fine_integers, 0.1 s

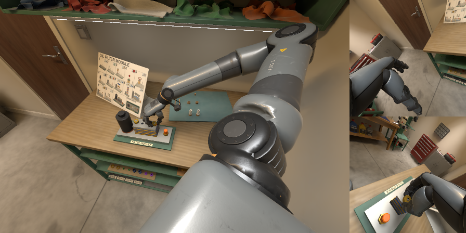R 451 -297 118, -1 0 -100, 60 80 -1, 15, tips 17 31 123, 25 62 124, 6 63 124, -13 40 64. L 542 272 254, 0 0 -100, -100 0 0, 96, tips 17 13 122, 29 -106 123, 6 -107 125, -18 -107 121. Base. Head -48 48. Camera 103 -58 624, 45 -50 -74, -74 -67 0
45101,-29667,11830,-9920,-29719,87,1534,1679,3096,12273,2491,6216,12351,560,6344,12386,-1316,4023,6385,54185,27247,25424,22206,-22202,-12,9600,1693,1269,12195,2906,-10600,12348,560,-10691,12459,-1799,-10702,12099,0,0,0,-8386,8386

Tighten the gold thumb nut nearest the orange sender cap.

45197,-29593,11917,-13359,-28380,-48,35,1979,5496,11373,2391,5116,12051,560,5244,11886,-1316,4023,6085,54179,27236,25441,22210,-22206,-6,9600,1693,1269,12195,2906,-10600,12348,560,-10691,12459,-1799,-10702,12099,1,-2,2,-8383,8386
